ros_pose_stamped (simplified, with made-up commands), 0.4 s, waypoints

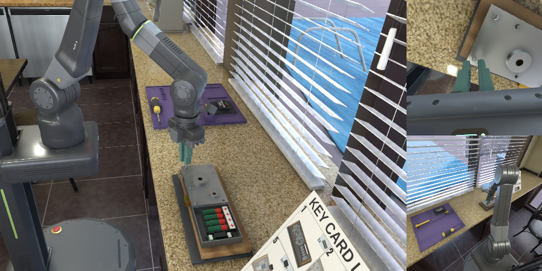R 438 -309 958, 0 0 -100, 46 -89 0, 11. Base. Camera 261 -1140 1544, 23 83 -51, 97 -24 5
pose: {position: {x: 0.4384, y: -0.3087, z: 0.9581}, orientation: {x: -0.971, y: -0.238, z: -0.002, w: 0.001}}
gripper: {position: 0.0113}
base: {forward: 0.0000, left: 0.0000, turn_left: 0.000}

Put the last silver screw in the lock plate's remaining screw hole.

pose: {position: {x: 0.4711, y: -0.2030, z: 0.9603}, orientation: {x: -0.899, y: -0.439, z: 0.000, w: 0.001}}
gripper: {position: 0.0203}
base: {forward: -0.0001, left: 0.0000, turn_left: 0.000}
